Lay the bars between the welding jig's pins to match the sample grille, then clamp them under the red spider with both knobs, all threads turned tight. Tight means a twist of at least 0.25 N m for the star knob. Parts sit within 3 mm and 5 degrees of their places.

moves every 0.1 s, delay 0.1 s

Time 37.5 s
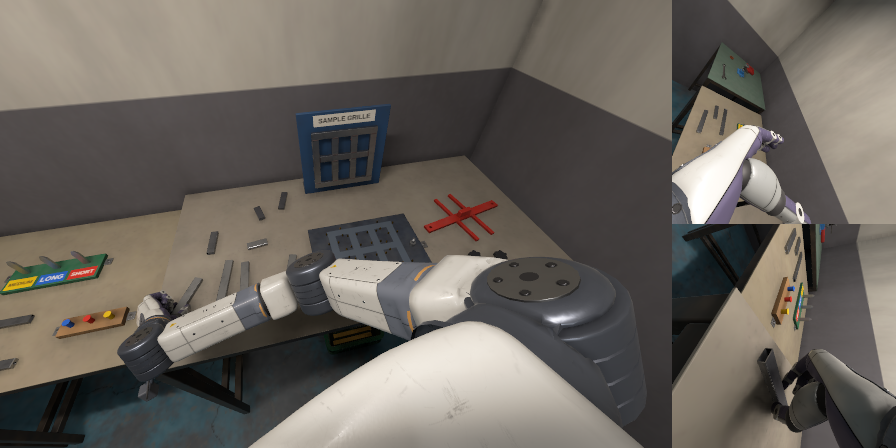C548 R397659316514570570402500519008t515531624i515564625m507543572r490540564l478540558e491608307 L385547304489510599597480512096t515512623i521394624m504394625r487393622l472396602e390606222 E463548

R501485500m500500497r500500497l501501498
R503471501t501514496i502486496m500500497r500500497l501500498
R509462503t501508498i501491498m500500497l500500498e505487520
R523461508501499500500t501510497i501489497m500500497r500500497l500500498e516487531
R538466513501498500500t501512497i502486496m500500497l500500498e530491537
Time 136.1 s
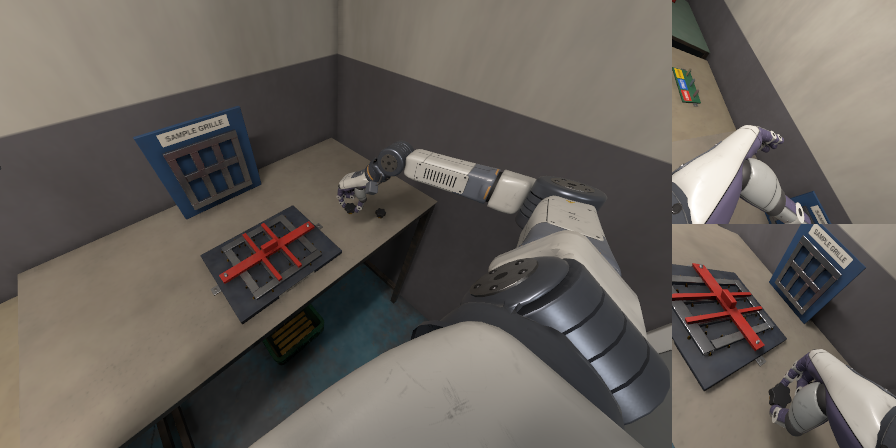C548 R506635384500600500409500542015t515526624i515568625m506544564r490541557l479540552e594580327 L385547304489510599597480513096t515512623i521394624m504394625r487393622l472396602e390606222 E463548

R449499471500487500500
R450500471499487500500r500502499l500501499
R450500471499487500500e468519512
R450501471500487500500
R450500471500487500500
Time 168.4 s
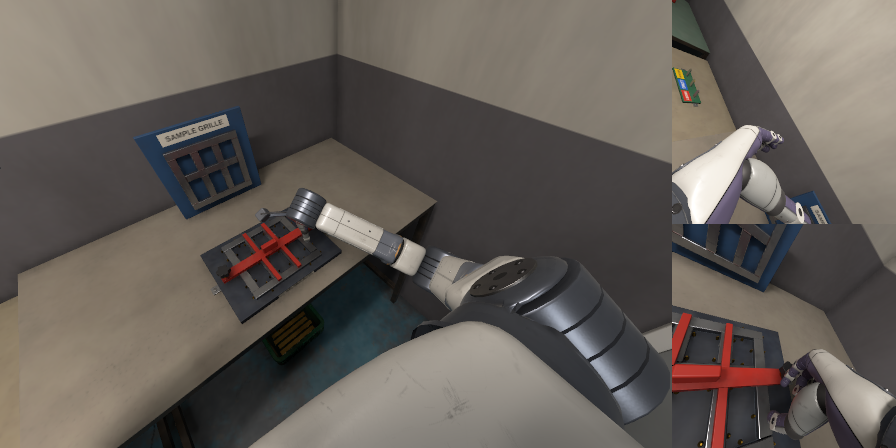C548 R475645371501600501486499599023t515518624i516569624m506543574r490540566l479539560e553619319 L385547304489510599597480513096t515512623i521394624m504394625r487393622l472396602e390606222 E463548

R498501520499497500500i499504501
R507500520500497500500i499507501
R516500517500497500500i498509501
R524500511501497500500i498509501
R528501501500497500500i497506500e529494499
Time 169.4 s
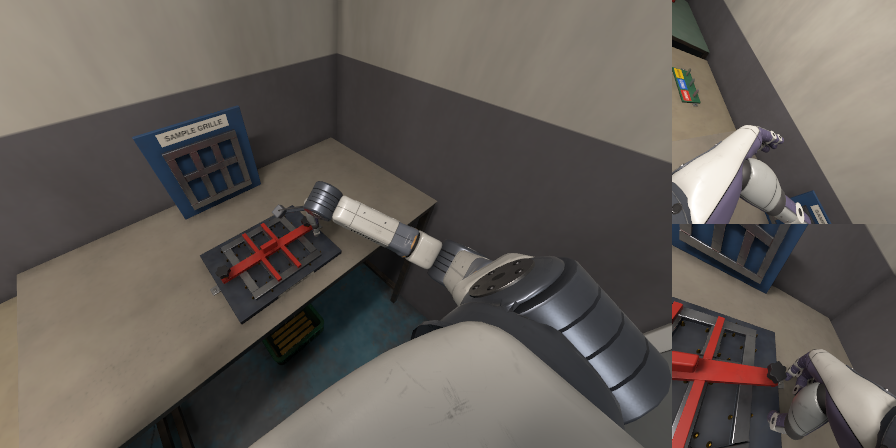C548 R483646374501600501476499597030t515518624i513583626m506543574r490540566l479539560e564616319 L385547304489510599597480512096t515512623i521394624m504394625r487393622l472396602e390606222 E463548

R477501490499496500500i502490499
R474501500500495500500
R478501512500495500500i501501500
R488501520500496500500i501504501
R500501523500497500500i500506501
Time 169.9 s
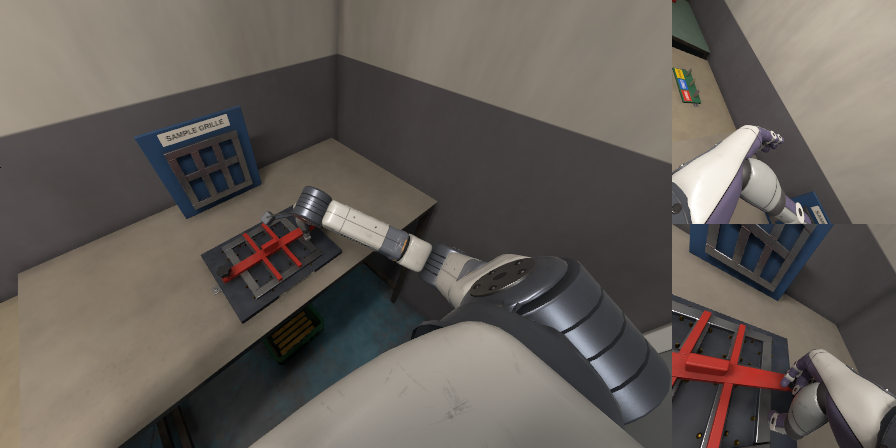C548 R475646373501600501470499595023t515518624i516569624m506543574r490540566l479539560e558616321 L385547304489510599597480513096t515512623i521394624m504394625r487393622l472396602e390606222 E463548

R509501520500497500500i500505501
R518499515500497500500i499506501
R524500509500498500500i498505501
R526501499500498500500i498500500
R521501489500497500500i498496500
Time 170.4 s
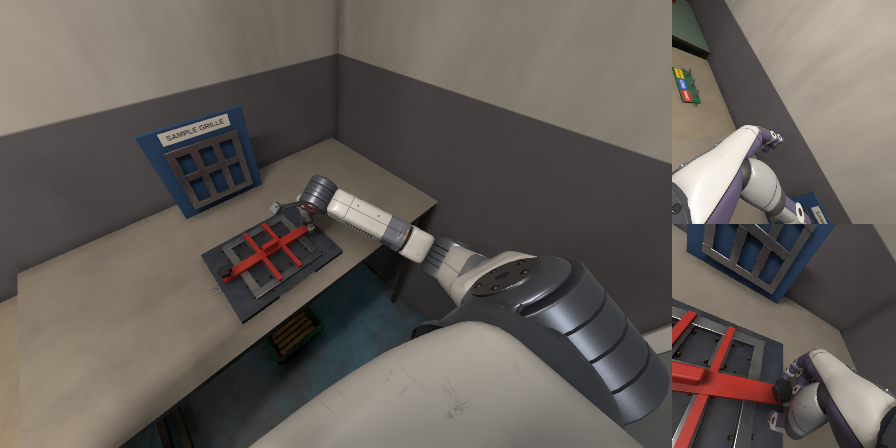C548 R480646380501600501465500594029t515518624i516581626m506543574r490540566l479539560e564614321 L385547304489510599597480512096t515512623i521394624m504394625r487393622l472396602e390606222 E463548

R512500481500497500500i498493499
R502500478500497500500i499492499
R492500479500496500500i501490499
R483500483499496500500i502491499e493502501
R475501490499495500500i501495500
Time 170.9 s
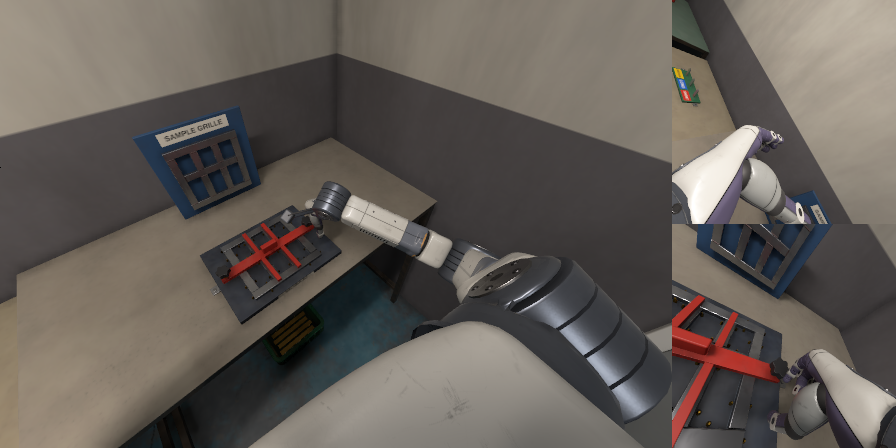C548 R483646372501600501461499592025t515518624i514573625m506543573r490540566l479539560e567614319 L385547304489510599597480512096t515512623i521394624m504394625r487393622l472396602e389606222 E463548

R476502503500496500500i501500500
R481502514500496500500i501503501
R491501520500497500500i500505501
R502500522500497500500i499507501
R511500520500497500500i499508501
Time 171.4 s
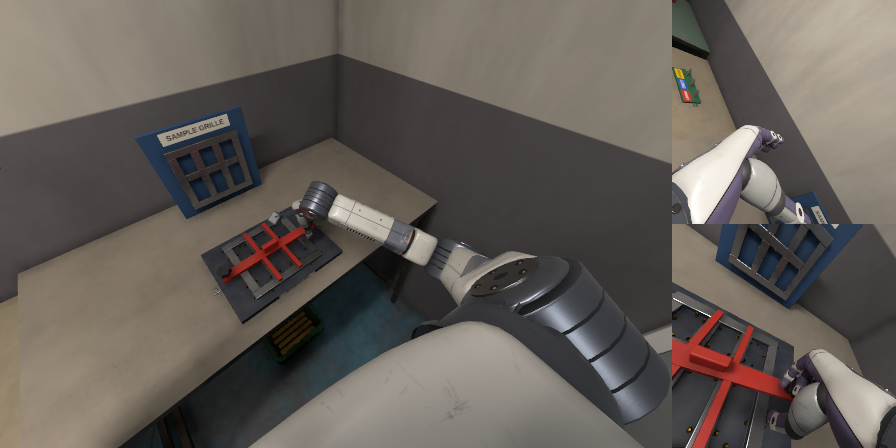C548 R475646375501600501455499589023t515518624i516569625m506543574r490540566l479539560e562614323 L385547304489510599597480513096t515512623i521394624m504394625r487393622l472396602e390606222 E463548

R520500516500497500500i498508501
R525501508500498500500i498504500
R525501497500497500500i498499500
R519501487500497500500i499496500
R511500480500497500500i499493500
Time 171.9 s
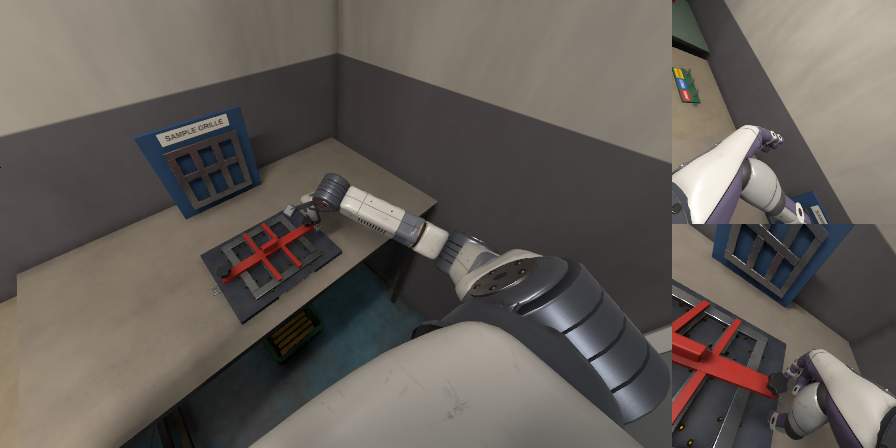C548 R483646379500600501450499586030t515518624i514583626m506543574r490540566l479539560e571610321 L385547304489510599597480512096t515512623i521394624m504394625r487393622l472396602e390606222 E463548

R500500478499497500500i500491499
R490500479499496500500i502489499
R480501483499496500500i502490499
R475501492500495500500
R477502505500496499500i501501501
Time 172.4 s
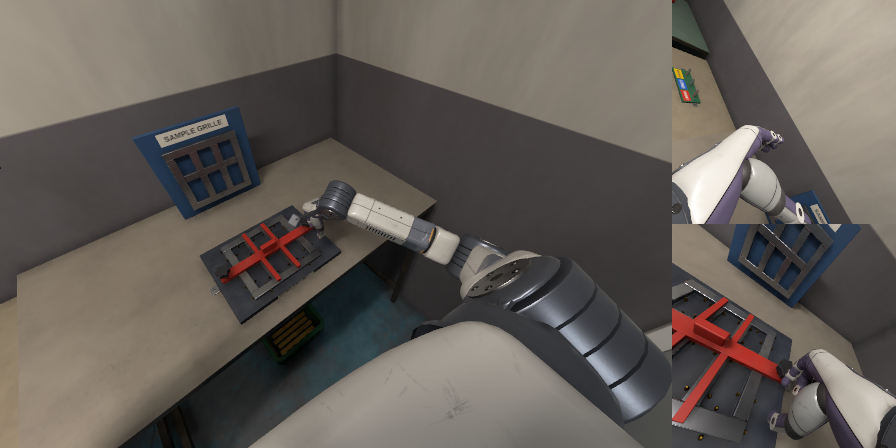C548 R481646372500600501446499584023t515518624i515569624m506543573r490540566l479539560e569612321 L385547304489510599597480513096t515512623i521394624m504394625r487393622l472396602e389606222 E463548

R484502515500496500500i501504501
R492502522499497500500i500506501
R499501528500497500500i499508501
R503500526500498500500i498509501
R505500517i498508501
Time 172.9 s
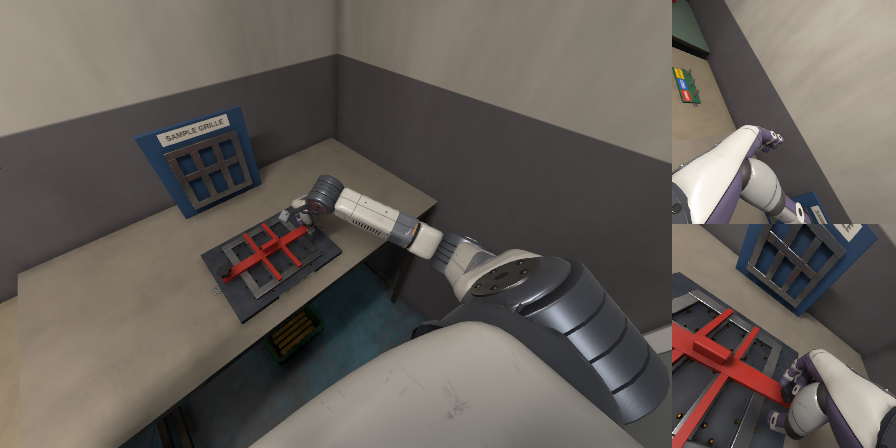C548 R476647380501600501441500581025t515518624i516573625m506543574r490540566l479539560e564611325 L385547304489510599597480513096t515512623i521394624m504394625r487393622l472396602e390606222 E463548

R503500506
Ri500499500
hold
hold
hold
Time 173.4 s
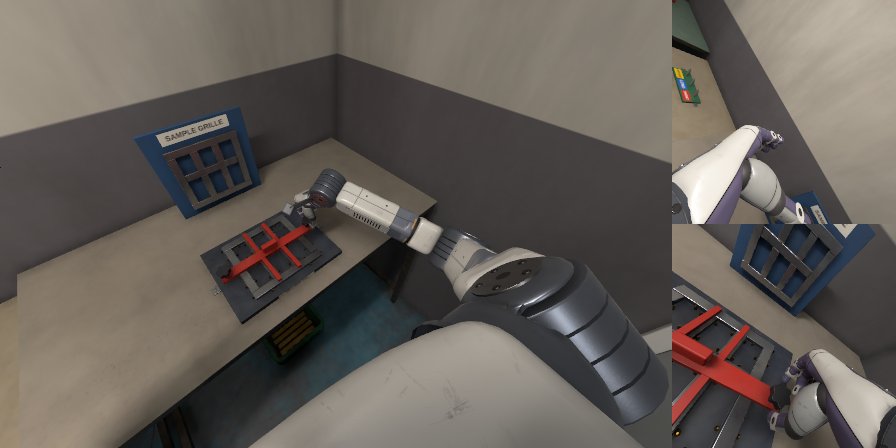C548 R477647382501600501441500580027t515518624i515577626m506543574r490540566l479539560e564610325 L385547304489510599597480512096t515512623i521394624m504394625r487393622l472396602e390606222 E463548

R500501500i500499500
hold
hold
hold
R500501500500479500500t500501500i500498500
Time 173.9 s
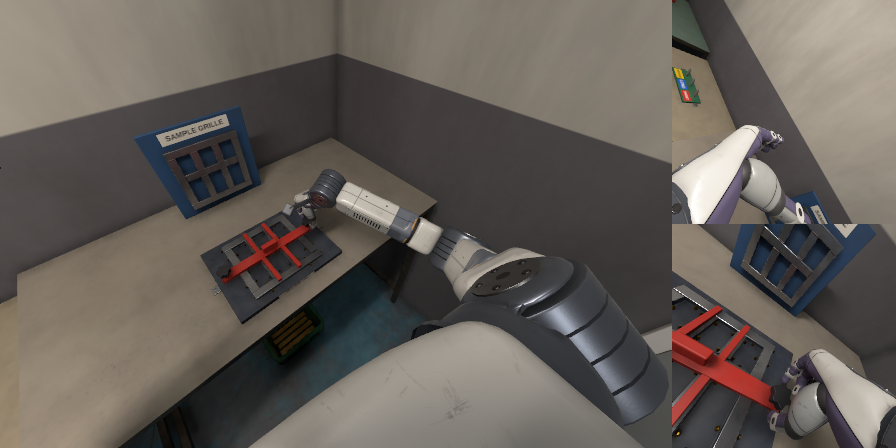C548 R476647382501600501441500581027t515518624i515576626m506543574r490540566l479539560e564610325 L385547304489510599597480512096t515512623i521394624m504394625r487393622l472396602e390606222 E463548

R500501500500459500500
R501500502500449500500
R500499501500448501500t500501500
R500498501500448501500
R500498501500447501500
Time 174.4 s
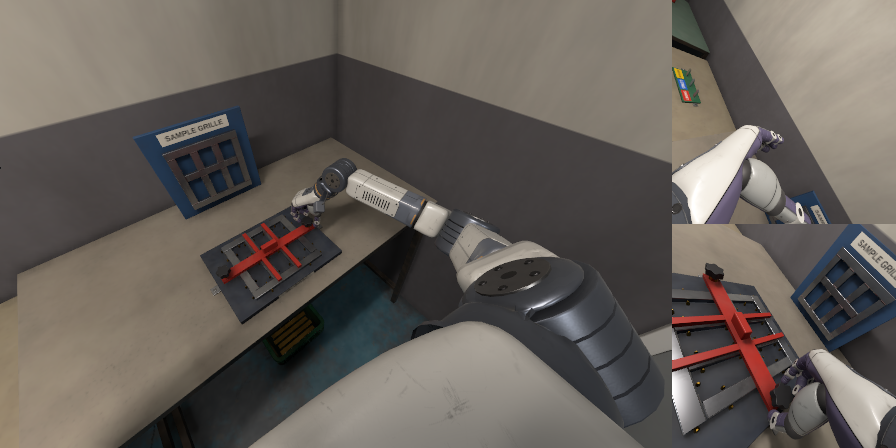C548 R476647382501600501401500516025t515519624i515574626m506543574r490540566l479539560e565601332 L385547304489510599597480513096t515512623i521394624m504394625r487393622l472396602e390606222 E463548

R499499500500446500500
R499500500500446500500
R499500500500446500500
R500499500500448500500
R500499500500464500500
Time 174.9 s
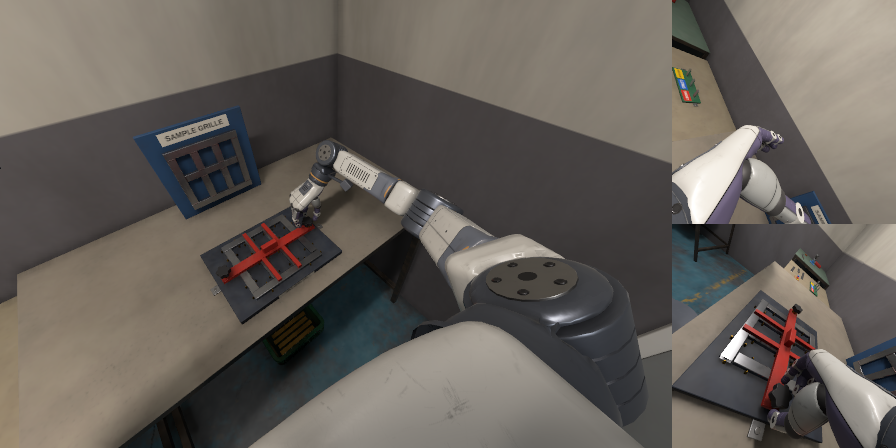C548 R476647382499600501427500432025t515519624i515574626m506543574r490540566l479539560e544595340 L385547304489510599597480513096t515512623i521394624m504394625r487393622l472396602e390606222 E463548

R500499500500483500500
hold
Rt500505500i500494500
hold
Rt500505500i500494500
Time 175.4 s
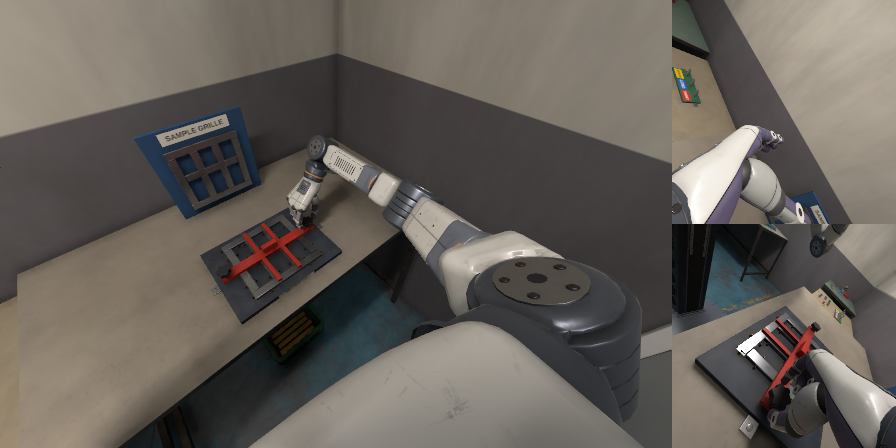C548 R476647382499600501437500422020t515522625i515571626m506543574r490540566l479539560e539593341 L385547304489510599597480512096t515512623i521394624m504394625r487393622l472396602e390606222 E463548

Rt500505500i500493500
Rt500499500i500494500
Rt500504499i500494499
Rt501518495i502482494m500500498r500500498l500500498
Rt503532489i505471487m501500497r500500497l501500497
Rt503536486i506467484
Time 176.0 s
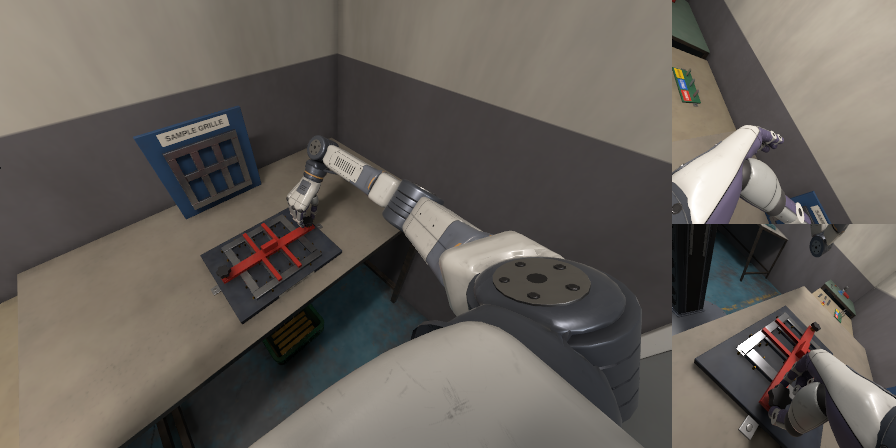C548 R476647382499600501437500422015t515524624i515566625m506543572r490540564l479539558e539593341 L385547304489510599597480512096t515512623i521394624m504394625r487393622l472396602e390606222 E463548

Rm500500497r500500497l501501497
Rt503536486i506467485m500500497r500500497
Rm500500497l501500498
Rm500500497r500500497l500500498
hold
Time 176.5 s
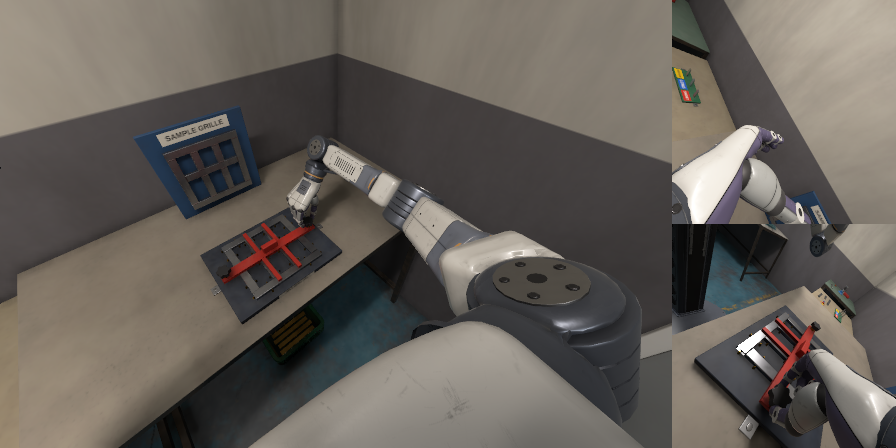C548 R476647382499600501437500422015t515525624i516566625m507543568r490540561l479540555e539593341 L385547304489510599597480512096t515512623i521394624m504394625r487393622l472396602e390606222 E463548

Rt504535486m500500497r500501497l500500498
hold
Rm500500497r500501498l500501498
R501500500
hold
Rm500501499r500501499l500501499
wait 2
R501500500500514500500
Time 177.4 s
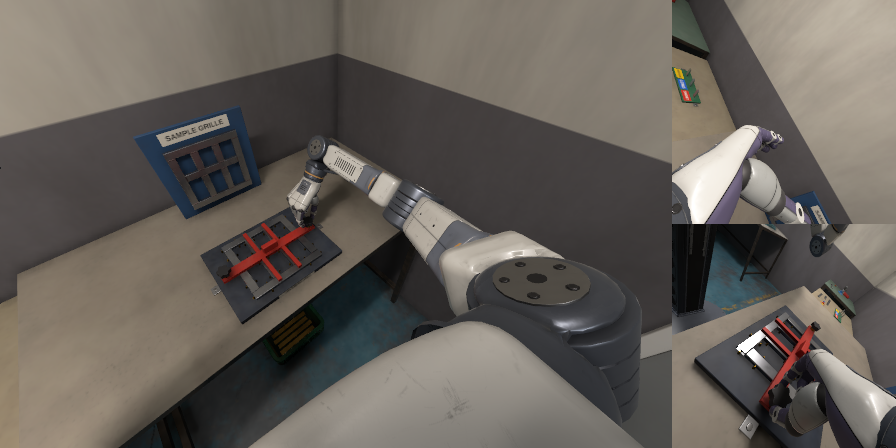C548 R476647382499600501437500422015t515525624i516566625m507544563r490542556l478541551e539593341 L385547304489510599597480512096t515512623i521394624m504394625r487393622l472396602e390606222 E463548

R501500500500529500500
R501500500500537500500
R501500500500538500500
R500500500500538500500
R500499500500538500500t508535486m500501500r499501499
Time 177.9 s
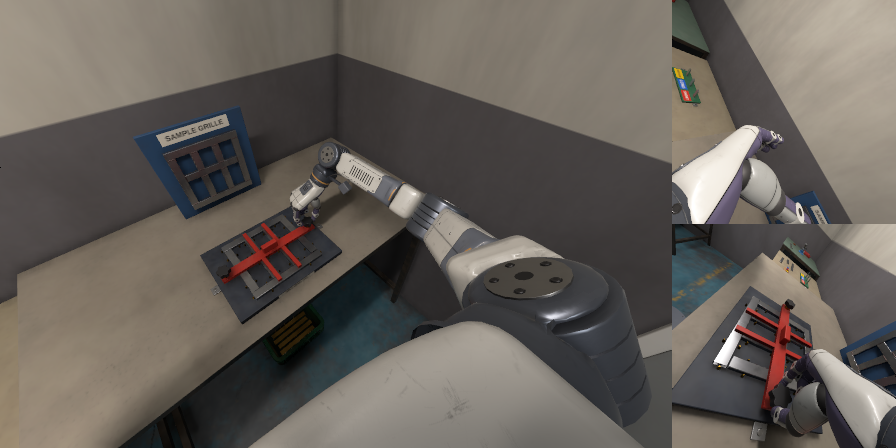C548 R476647382500600501406500467015t513525624i517566625m507544563r490542556l478541551e556599336 L385547304490510599597480512096t515512623i521394624m504394625r487393622l472396602e390606222 E463548

R501499500500539500500
R501500500500538501500
R501500499500539501500
R501499499500539500500
R500499499500539500500
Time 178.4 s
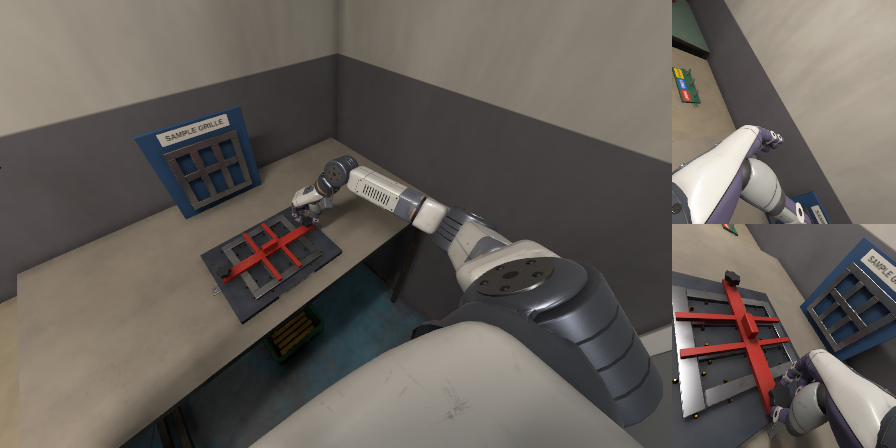C548 R477647382500600501405500531015t513526624i517566626m507545563r490543556l478542551e567602330 L385547304489510599597480512096t515512623i521394624m504394625r487393622l472396602e390606222 E463548

R500500499500538500500
R500499499501538500500t508534486i505466484
R500499499500538499500
R500499499500538499500
R500499498500538500500
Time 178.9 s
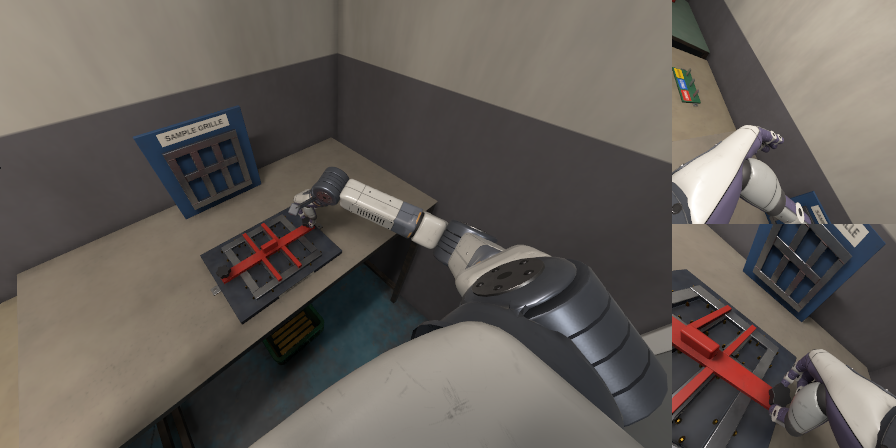C548 R477647382501600500443500582015t517526624i515566625m507545563r490543556l478542551e565609326 L385547304489510599597480513096t515512623i521394624m504394625r487393622l472396602e390606222 E463548

R500499498501539500500
R499499498500539500500e469514495
R499499498500539499500
R499499498500538499500t503534487i507466485
R499499499500538499500
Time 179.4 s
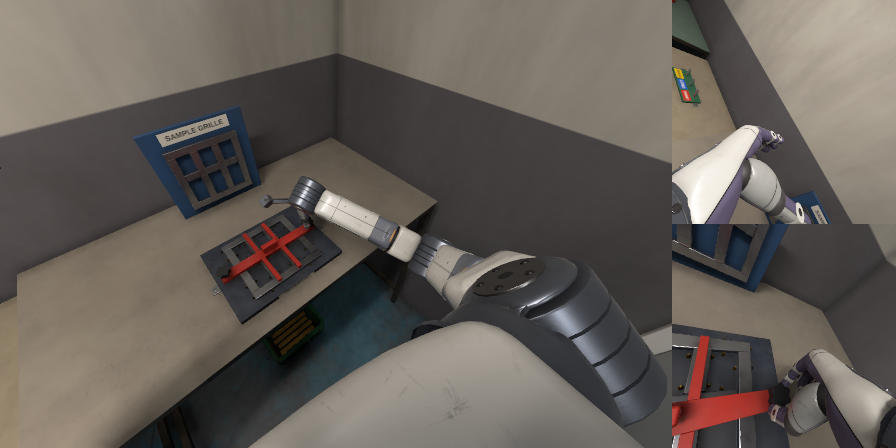C548 R477647382501600500504500600015t518526624i515567625m507545563r490543556l478542551e550616323 L385547304489510599597480513096t515512623i521394624m504394625r487393622l472396602e390606222 E463548

R499499499500538500500
R499499499500539499500
R499499499500537499500
R499499498500530499500
R500499498500521500500e479496501
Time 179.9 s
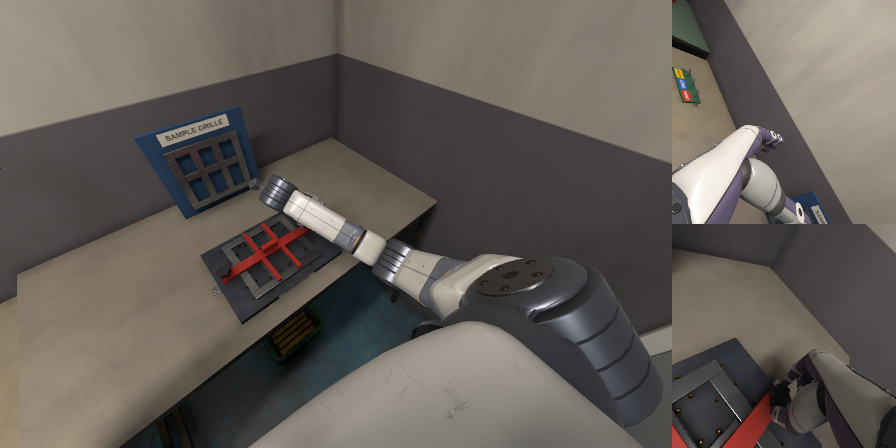C548 R477647382501600500560500580015t514526624i515566625m507545563r490543556l478542551e532617321 L385547304489510599597480513096t515512623i521394624m504394625r487393622l472396602e390606222 E463548

R500499498500515500500
R500499498500513500500
R500499498499513499500
R500499498499512499500e482500495
R500499498499509500500
